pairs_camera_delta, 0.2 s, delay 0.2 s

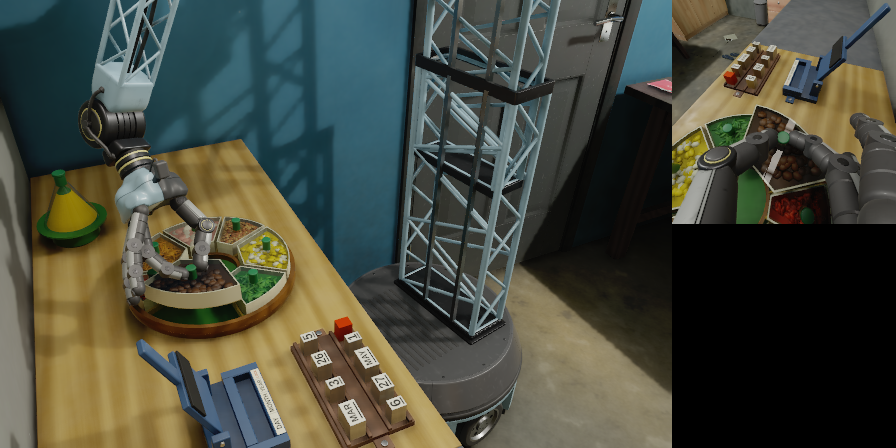R -243 67 948, 49 86 -12, -76 36 -54, 11, tips 0 -19 175, 30 95 176, 0 15 178, -30 94 177. Camera 1525, 0 -83 -56

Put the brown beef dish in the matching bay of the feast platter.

position x=-1 y=+12 z=+6 rotation rx=-0.5 ry=+0.1 rz=+0.7 grip=-11 thumb thumb_x=+0 thumb_y=+19 thumb_z=-9 index index_x=+0 index_y=+0 index_z=+0 middle middle_x=+0 middle_y=-30 middle_z=-15
